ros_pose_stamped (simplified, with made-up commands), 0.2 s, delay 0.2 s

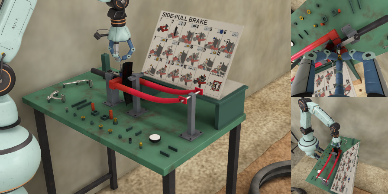R 440 -204 216, 0 1 -100, 96 29 0, 12, tips 0 -13 132, 12 7 132, -12 7 133. Base. Camera -912 -1121 826, 78 46 -43, 50 -87 -3
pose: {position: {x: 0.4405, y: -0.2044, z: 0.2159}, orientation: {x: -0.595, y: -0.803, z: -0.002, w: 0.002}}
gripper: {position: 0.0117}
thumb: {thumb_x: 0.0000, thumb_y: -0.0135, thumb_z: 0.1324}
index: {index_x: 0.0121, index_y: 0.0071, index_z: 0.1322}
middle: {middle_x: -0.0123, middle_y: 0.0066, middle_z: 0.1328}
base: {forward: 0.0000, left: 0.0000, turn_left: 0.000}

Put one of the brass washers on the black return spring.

pose: {position: {x: 0.4405, y: -0.2047, z: 0.2089}, orientation: {x: -0.599, y: -0.801, z: 0.002, w: -0.003}}
gripper: {position: 0.0000}
thumb: {thumb_x: 0.0000, thumb_y: -0.0096, thumb_z: 0.1296}
index: {index_x: 0.0062, index_y: 0.0039, index_z: 0.1282}
middle: {middle_x: -0.0053, middle_y: 0.0036, middle_z: 0.1285}
base: {forward: 0.0001, left: 0.0000, turn_left: 0.000}
